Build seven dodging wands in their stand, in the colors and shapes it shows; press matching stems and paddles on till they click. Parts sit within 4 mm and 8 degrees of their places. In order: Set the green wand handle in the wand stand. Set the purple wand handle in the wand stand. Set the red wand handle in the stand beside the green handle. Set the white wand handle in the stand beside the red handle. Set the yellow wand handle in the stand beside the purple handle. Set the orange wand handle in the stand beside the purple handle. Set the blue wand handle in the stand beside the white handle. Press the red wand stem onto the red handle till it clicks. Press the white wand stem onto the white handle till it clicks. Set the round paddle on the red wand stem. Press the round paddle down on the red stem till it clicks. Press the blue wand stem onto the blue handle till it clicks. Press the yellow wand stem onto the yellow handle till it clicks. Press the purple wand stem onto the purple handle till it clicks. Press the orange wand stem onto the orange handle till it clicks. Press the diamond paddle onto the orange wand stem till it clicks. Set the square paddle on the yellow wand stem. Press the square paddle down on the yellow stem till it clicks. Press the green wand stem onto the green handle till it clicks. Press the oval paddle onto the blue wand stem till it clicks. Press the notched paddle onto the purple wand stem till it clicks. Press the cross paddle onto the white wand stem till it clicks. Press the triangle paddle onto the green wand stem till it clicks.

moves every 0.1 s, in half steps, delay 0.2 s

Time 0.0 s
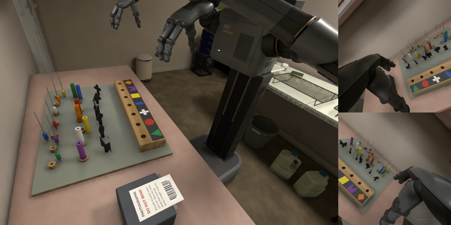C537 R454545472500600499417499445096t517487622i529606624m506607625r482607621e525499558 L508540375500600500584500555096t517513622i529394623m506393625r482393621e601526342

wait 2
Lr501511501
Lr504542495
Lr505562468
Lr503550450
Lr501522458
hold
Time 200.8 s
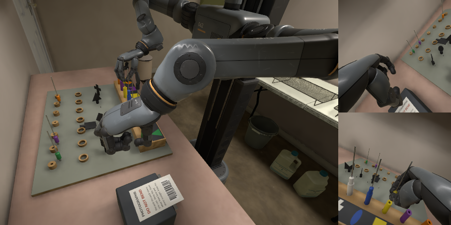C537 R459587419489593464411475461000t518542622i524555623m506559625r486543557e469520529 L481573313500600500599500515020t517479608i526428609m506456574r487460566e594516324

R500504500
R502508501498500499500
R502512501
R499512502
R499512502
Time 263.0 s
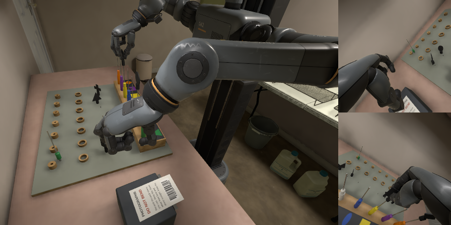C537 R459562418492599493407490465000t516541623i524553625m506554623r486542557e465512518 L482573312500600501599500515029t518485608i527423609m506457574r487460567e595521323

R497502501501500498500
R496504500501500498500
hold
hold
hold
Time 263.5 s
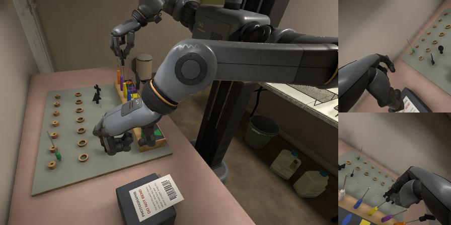C537 R458562418492599493407490465000t516541623i524553625m506554624r486542557e465512518 L481573312500600501599500515029t518485608i527423609m506457574r487460567e595521323

R501502503503500499500t506533482i498480491m500485491
R500502504503498497500t502516494i499491497m500493497
Rt500499500i500500499m500500501
R499502502i500501500m500501500
Rt500499500i500502500m500502500
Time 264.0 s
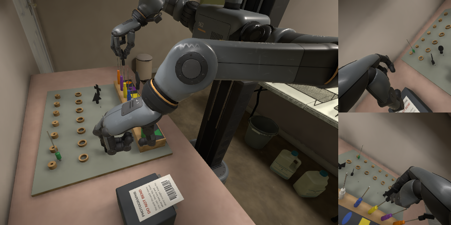C537 R459562418493600494407491464000t516541623i524553625m506554624r486542557e465512518 L481573312500600501599500515029t518485608i527423609m506457574r487460567e595521324

Rt500499499i500502500m500502499
Rt500497499i500503499m500504499
Rt501492500i501508499m500507500r500499504
Rt501493501i501507500r500499505
Rm500503501r500499505 Li500500501m500500501
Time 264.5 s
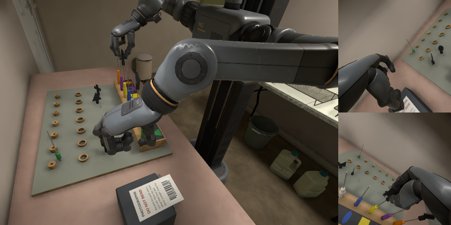C537 R459562418494600494407492464003t516537622i524557625m506558624r486542557e465512518 L481573312500600501599500515029t518485608i527423609m506457574r487460567e595521324

Rr500499505 Lt500502505i500495507m500499507
Rr500499505 Lt499510512i501486514m500495525
Lt499520514i502477513m500471543
Lt500523508i502479506m500448539
Li501489500m500449521
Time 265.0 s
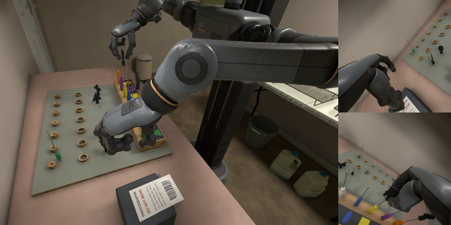C537 R459562418494600494407492464016t516530623i525563625m506563624r487540565e465512518 L481573312500600501599500515037t517489614i527415618m506456585r487460567e595521323

Li500496499m500465505
Lt500503499m500483500
hold
Rt500499500i500501500m500501500 Lt500499501m500500499
R500480500t500494500i501506500m500506500 L486506503504500502500t500488502i499506502m500508500
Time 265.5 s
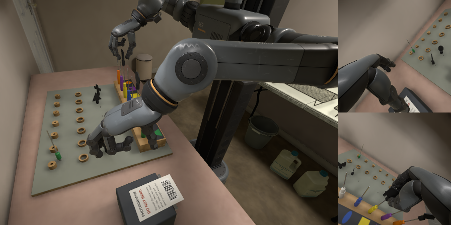C537 R459562418494600494407492464017t516530623i525563625m506563624r487540566e465512518 L481573312500600501599500515096t517511622i529394623m506395625r487460567e595521323

R499452502t500491500i501509500m500509500 L465514505510502502500t500482501i499511501m500513500
R483440519 L449522508514502502500t500485501i499511501m500513501
R458446547501500498500 L436528512519502502500t500489500i499511500m500512500
R437460571502502496500 L428532515519502502500t500489500i499511500m500512500
R429476583 L423534517520504504500t500487500i499511500m500512500
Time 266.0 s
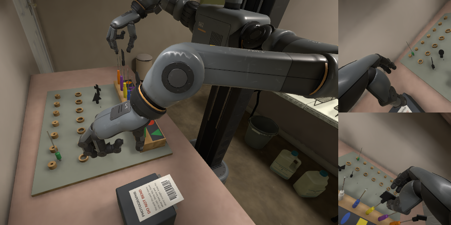C537 R458554420493600494407492464032t516523623i526571625m506571625r487540566e467510520 L475576313499600507599500514074t517496624i528405625m506406625r487460567e589528321

R429488585501502498500 L423534517520502504500t500488500i499510500m500512500
R429494583503502499500 L424536515521502502500t500491500i499511500m500512500
R428500580503502497500 L425538513521502502500t500492500i499512500m500511500
R428506580 L424538515520502504500t500498500i499511500m500505500
R428514582501502498500 L427540519520502504500t500498500m500504500
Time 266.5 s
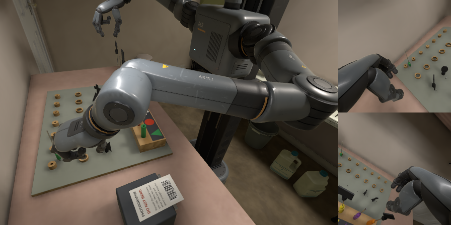C537 R439547441495600495406494465035t516521623i526573625m506572625r487540566e480509540 L454585319498596527599499511040t517479624i526421625m506425625r487460567e568544321

R429520583501502498500 L427540519520502504500t500498499i500502499m500502499
R431530579503502497500 L429540517521502502500t500493499i500503499m500505499r500500497
R434540576 L436542518521502502500t500499500i500501500m500501500r500500499
R441556566501502498500 L444544519521502502500t500497500i500503500m500501500r500500499
R449568557501502498500 L453540519518502503500t500502500i500499500m500498500r500500502
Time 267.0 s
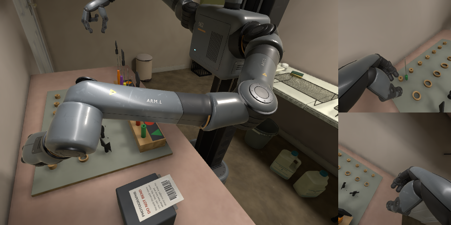C537 R420551463498600497406497466035t516521623i526573625m506572625r487540566e490510549 L434595324497589546600499508024t517473623i525432624m506433624r487460566e545552330

R465574541503502499500 L468534519513500501500
R482570523 L484532517506500501500r500500501
R494546508 L495522511504500502500
R500518500
R503502499
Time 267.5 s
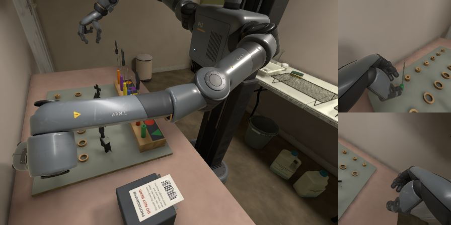C537 R408569476499600499405499468035t516521623i526573625m506572625r487540566e491513550 L423605330497581558600500506025t517474623i525432624m506432624r487460567e526552344

hold
L500500500
R500500500501500498500
L499502502
L499510506
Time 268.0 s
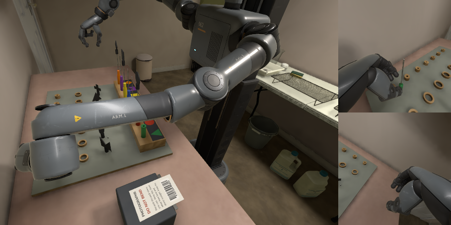C537 R408572477499600499405499468035t516521623i526573625m506572625r487540566e491513550 L423606331496581559600500506025t517474623i525432624m506432624r487460567e526553345

R500498500 L501518513
L501520513
L500518511
L501512509
L501510507501500498500
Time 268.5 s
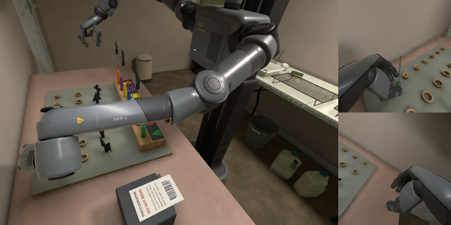C537 R408572477500600499405500468035t516521623i526573625m506572625r487540566e491513550 L423610333496581559600500506025t517474623i525432624m506432624r487460567e527555345

hold
hold
L500500500
hold
Lt500498500i500502500m500502500
Lt500496500i500504500m500504500
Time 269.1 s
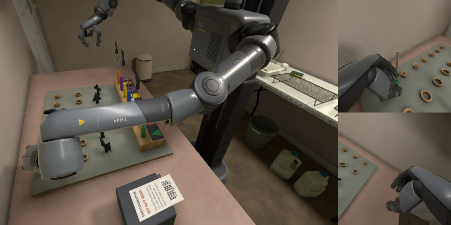C537 R408572477500600499405500468035t516521623i526573625m506572625r487540566e491513550 L423612335497581559600500506025t517474623i525432624m506432624r487460567e526556345

hold
Lt500497500i500504500m500504500
Lt500497500i500504500m500504500
Li500504500m500504500
Lt500497500i500504500m500504500
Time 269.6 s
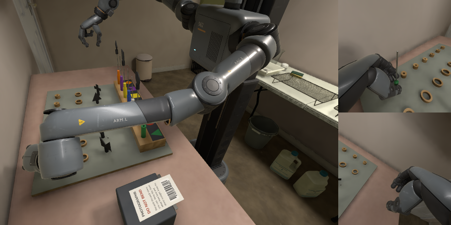C537 R408572477500600499405500468035t516521623i526573625m506572625r487540566e491513550 L423612335497581559600500506016t517470623i525437624m506437624r487460567e526556345

Lt500497500i500504500m500504500
Lt500497500i500505500m500504500
Lt500501500i500503500m500504500
Li500499500m500504500
Lt500499500i500502500m500499500
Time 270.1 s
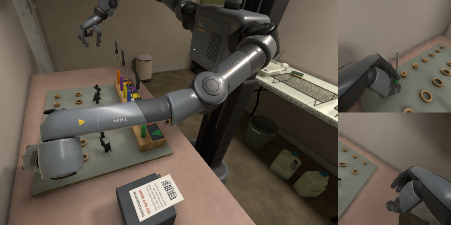C537 R408572477500600499405500468035t516521623i526573625m506572625r487540566e491513550 L423612335497581559600500506008t517467623i524442625m506443624r487460567e526556345

Lt502482495i499509497m500506497r500500498
Lt503471489i499515494m500511494r500500497
Lt503472488i499515493m500512493r500500497
L500492500i499516493m500514492r500500497
L502466501497502501500t504475489m500515492r500500497
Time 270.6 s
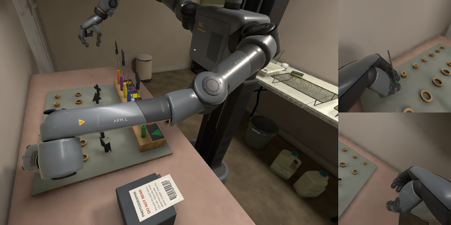C537 R408572477500600499405500468035t516521623i526573625m506572625r487540566e491513550 L423612335497581559600500506003t516464623i524444625m506444625r487460564e526556345

L511442505497504501500r500500497e540492458
L536432513495510502500r500500497
L560432523490516502500t505471486i498519492m500518490r500500497
L581438530489520504500t506467483i498521490m500520488
L590446534489522504500t507466482i498522490r500499498
